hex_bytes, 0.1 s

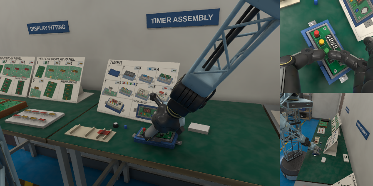R 43 396 637, -30 78 55, 80 -11 59, 5, tips 0 -15 156, 30 95 176, 0 13 158, -30 94 176. Base. Camera 1216, -2 34 94, 100 5 0

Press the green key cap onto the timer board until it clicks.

81C8037D7800800800FFF8007EE80680080080080081380C800800800800800800
